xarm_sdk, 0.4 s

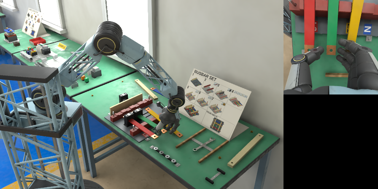R 220 -584 55, 20 28 -94, 81 -59 0, 42, tips 0 -34 176, 30 31 178, 0 32 178, -30 31 178. Base. Camera -1123 -823 1066, 84 23 -49, 24 -97 -4
arm.set_servo_cartesian([219.8, -583.7, 54.9, 179.9, -20.0, 54.1])
arm.set_gripper_position(236)
arm.move_thumb(0.0, -33.9, 175.9)
arm.move_index(30.3, 31.2, 178.2)
arm.move_middle(0.0, 31.6, 178.1)
arm.move_ring(-30.3, 31.1, 178.3)
base.move(0.0, 0.0, 0.0)

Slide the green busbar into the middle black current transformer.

arm.set_servo_cartesian([219.8, -584.0, 51.7, 179.9, -19.9, 54.0])
arm.set_gripper_position(205)
arm.move_thumb(0.0, -29.9, 175.9)
arm.move_index(30.3, 27.2, 178.2)
arm.move_middle(0.0, 27.6, 178.1)
arm.move_ring(-30.3, 27.1, 178.3)
